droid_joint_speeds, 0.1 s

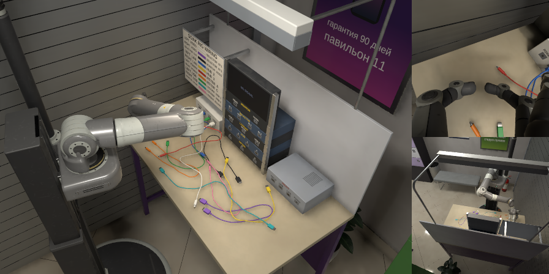R joints 6 94 65 119 50 -63 -10, 398 487 83, 31 54 -78, 94 -32 14, 16, tips 0 -21 158, 30 125 157, 0 18 161, -30 125 157. Torso joints 953. Camera 146 -994 1338, 25 68 -69, 94 -35 0

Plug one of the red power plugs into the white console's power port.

[0.10, -0.26, -0.16, -0.35, 0.03, 1.21, -1.20, 0.89, 0.000, 0.000, 0.000, 0.000, 0.000, 0.000, 0.000, 0.000, 0.000, 0.000, 0.000, 0.000, 0.006]
